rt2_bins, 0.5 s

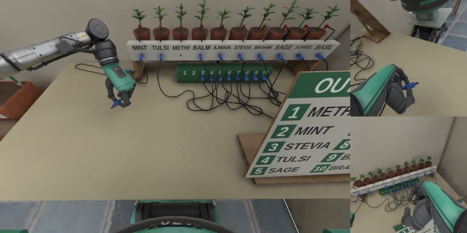R 365 -289 426, 21 61 -76, 83 -52 -20, 14, tips 17 26 106, 17 68 108, 6 43 74, -10 41 66, -22 39 60. L 463 210 67, -22 32 -92, 50 85 18, 3, tips 18 -34 106, 19 -57 108, 7 -45 62, -10 -42 56, -22 -42 51. Base. Head 0 43. Camera 171 0 408, 57 0 -82, 0 -100 0

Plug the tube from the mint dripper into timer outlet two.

0 128 128 128 128 128 128 217 128 128 128 128 128 128 128 128 128 128 128 128 128 128 128 141 102 144 139 102 62 255 128 128 128 128 128 128 128 128 128 128 128 128 128 128 128 128 128 128 128 128
